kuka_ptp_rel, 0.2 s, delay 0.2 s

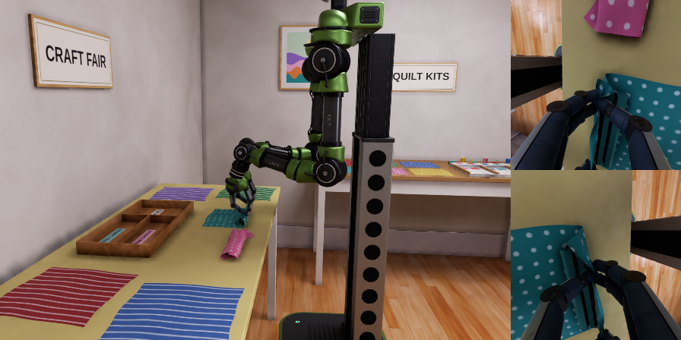R joints -28 -6 109 -11 -84 -151, 378 -65 860, -31 0 -95, -95 4 31, 0, tips 0 -7 146, 12 4 147, -12 4 147. L joints -24 -8 111 -8 -82 -157, 379 89 859, -30 0 -95, 95 -2 -30, 0, tips 0 7 146, 12 -3 147, -12 -4 147. Torso joints 689. Base. Camera 229 1702 1326, 7 -98 -18, -100 -7 1

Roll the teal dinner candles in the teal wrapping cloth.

R: PTP_REL {A1 0.04, A2 0.06, A3 -0.04, A4 0.01, A5 -0.01, A6 -0.04}
L: PTP_REL {A1 0.00, A2 0.17, A3 -0.10, A4 -0.04, A5 -0.20, A6 -0.02}
